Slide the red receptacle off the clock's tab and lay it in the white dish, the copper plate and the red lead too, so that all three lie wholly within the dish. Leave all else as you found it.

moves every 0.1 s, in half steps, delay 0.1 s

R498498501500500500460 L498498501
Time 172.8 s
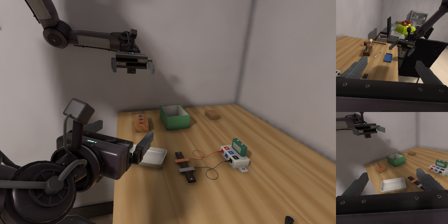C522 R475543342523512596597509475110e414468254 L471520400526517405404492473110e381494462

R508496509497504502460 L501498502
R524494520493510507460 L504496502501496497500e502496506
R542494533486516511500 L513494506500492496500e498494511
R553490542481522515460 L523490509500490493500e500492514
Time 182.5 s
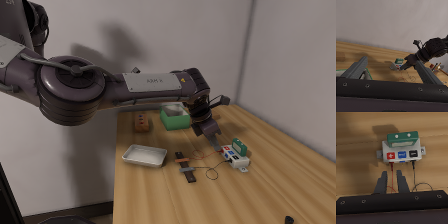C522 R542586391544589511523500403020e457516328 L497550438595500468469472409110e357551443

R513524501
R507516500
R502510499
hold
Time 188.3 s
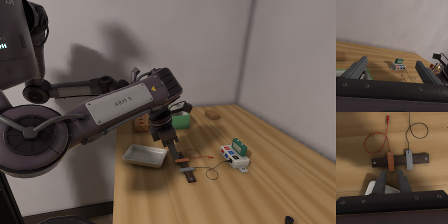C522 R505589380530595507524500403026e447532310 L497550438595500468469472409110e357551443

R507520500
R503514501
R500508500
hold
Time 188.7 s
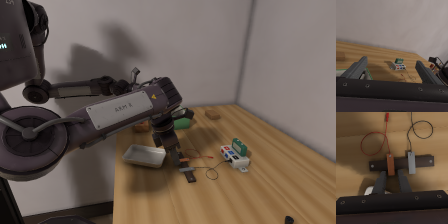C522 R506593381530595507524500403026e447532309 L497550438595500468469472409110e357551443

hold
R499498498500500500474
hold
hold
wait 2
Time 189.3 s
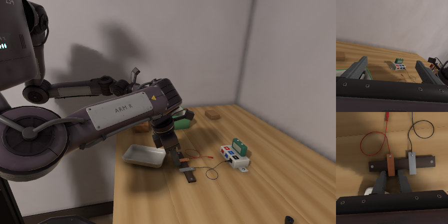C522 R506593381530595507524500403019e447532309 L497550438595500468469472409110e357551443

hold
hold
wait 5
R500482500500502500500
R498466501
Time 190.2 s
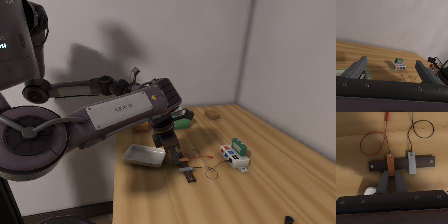C522 R507591381531595507523500403014e447531310 L497550438595500468469472409110e357551443

R497462502502506499500
R498464504502508499500
R498466504502508499500
R499462513503508498500e528468506
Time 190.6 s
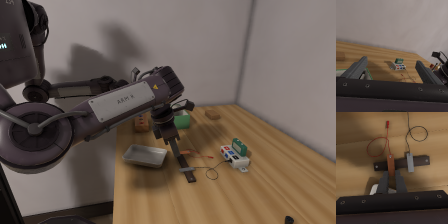C522 R506584382531595507518501402014e448530312 L497550438595500468469472409110e357551443

R498462511504508500500e559420489
R498448504503514501500e570388487
R496428505503522501500e565370502 L499498498
R495410510504526500500e553360514
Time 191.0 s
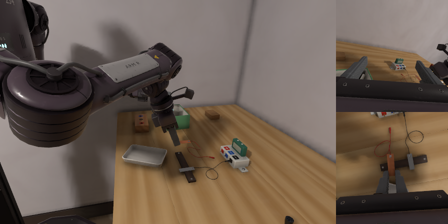C522 R506572385533594506507504400014e462509310 L497550438595500468469472409110e357551443

R496402512506526501500e537362521
R487402513506526501500e521368529
R474404514504528500500e507374526 Le504502502
R453418511506528498500e497392525
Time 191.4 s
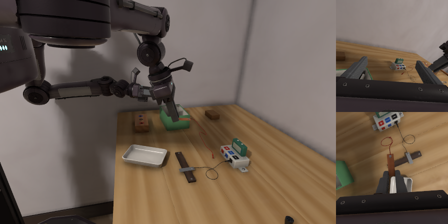C522 R503551388535594503486508401014e467479315 L497551438595500468469471409110e357552444

R432436508506528498500e489404521
R421464505504526500500e487428525
R419484504504524500500e487448525
R426496502504522500500e487458525
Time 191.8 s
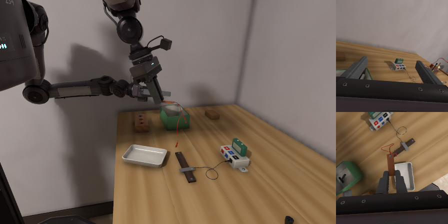C522 R485542390537593499465513407014e465462319 L497550438595500468469472409110e357551444

R434500501504520500500e485460528
R443502503504516500500e485464528
R452502502503514498500e484466527
R462500500502510499500e487474520
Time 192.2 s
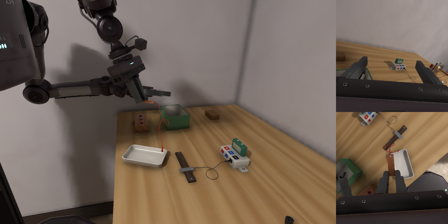C522 R475543390538593497455515412014e461453325 L497550438595500468469472409110e357551444

R471500499503508501500e490482514
R483500496e494490509
R493500497
hold
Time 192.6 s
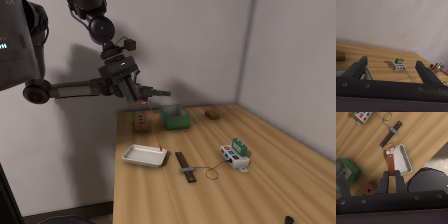C522 R471543391537593497452516414014e459451327 L497550438595500468469472409110e357551444

hold
hold
hold
hold
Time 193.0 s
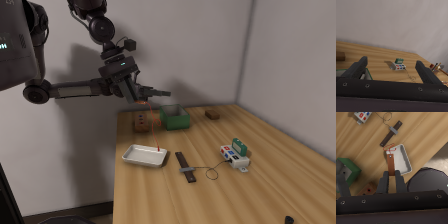C522 R471543391537593497452516414014e460451327 L497550438595500468469472409110e357551444

hold
R499500498
R497512499498500501500e495494510
R496528498e492490517
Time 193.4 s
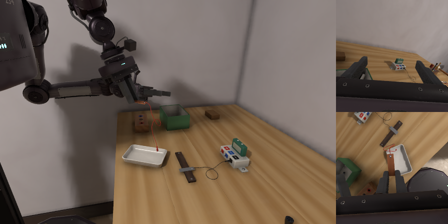C522 R471544391537593496452515414014e459450328 L497550438595500468469472409110e357552444

R491544496499500503500e491490523
R484556494499500506500e496502524
R474560488e505520518
R462560484499500506500e508532516
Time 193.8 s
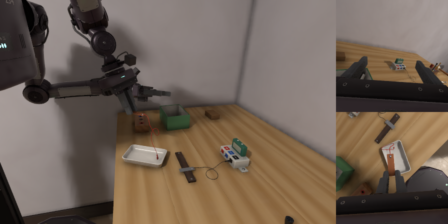C522 R468556390534594495451513414014e458451333 L497551438595500468469472409110e357551444

R452554483499500506500
R451552482499500506500
R463558483499498506500
R483564487499498506500e514552508
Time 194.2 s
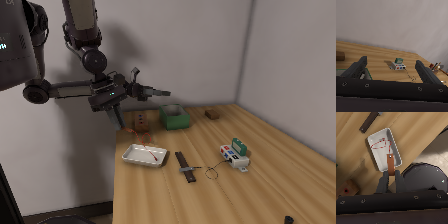C522 R458571386530595494452509413014e460459337 L496550438595500468469472409110e357552444

R510564489497500507500
R531562492
R536554496498500504500
R532548499
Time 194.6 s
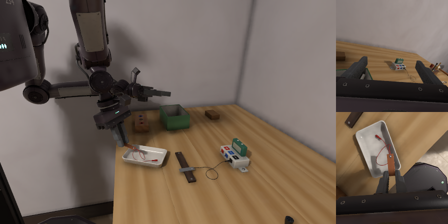C522 R464583385526596492451506413014e463469337 L497551438595500468469472409110e357552444

R523540499501500502500e507538496
R513534499e509542487
R510526496e506536494
R506516498
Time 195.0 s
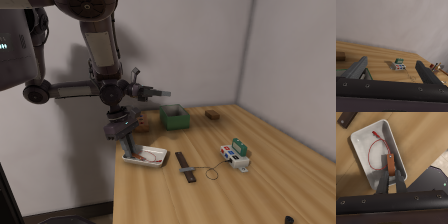C522 R468591385525596492451505413014e464477336 L497550438595500468469472409110e357551444

R502506499
hold
hold
hold
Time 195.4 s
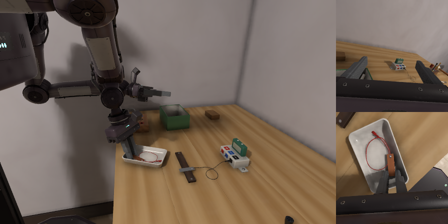C522 R468592385525596492451506413014e464478336 L497550438595500468469472409110e357551444

hold
R499500498500500500510
R499500498500500500507
hold
hold
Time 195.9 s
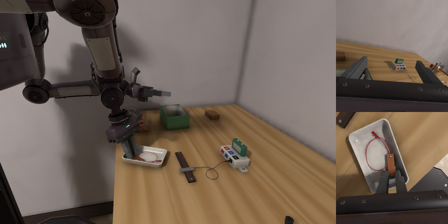C522 R468592385525596492451505413021e464478336 L497550438595500468469472409110e357551444

R499496498
R499482498
R499464498
R494444499
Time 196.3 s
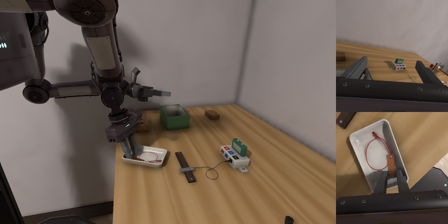C522 R468590385525596492451505413021e464475335 L497550438595500468469472409110e357551444

R493428500500500500540
R489422502500500500540
R485422502500500500540
R485426502500500500540e490452495
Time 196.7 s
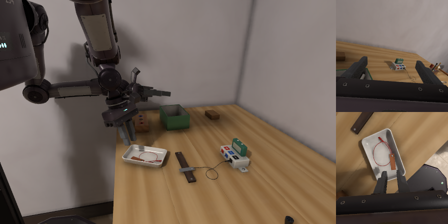C522 R467574386525596492451506413021e464465331 L497550438595500467469472409110e357551444

R485434502500500500540e486448500
R487448501498500501528e483450503
R490462499e486462504
R494478502500500500500
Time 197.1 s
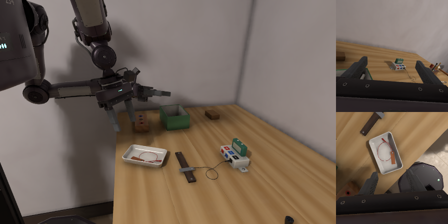C522 R464561387525596492451505413070e460455332 L497550438595500468469472409110e357551444

R497492499
hold
hold
hold
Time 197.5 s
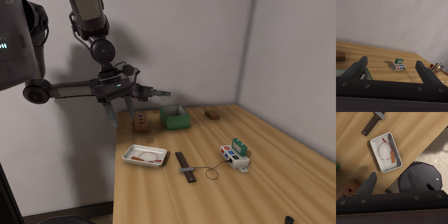C522 R464559387525596492451505413070e460454331 L497551438595500468469472409110e357551444

hold
hold
hold
hold
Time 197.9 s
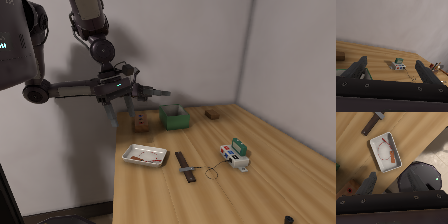C522 R464559387525596492451505413070e460454331 L497550438595500468469472409110e357551444

hold
hold
hold
hold
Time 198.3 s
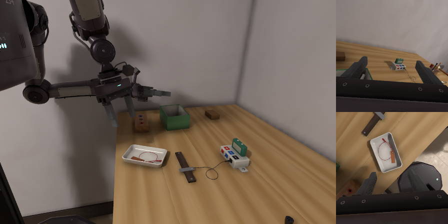C522 R464559387525596492451505413070e460454332 L497550438595500468469472409110e357551444

done
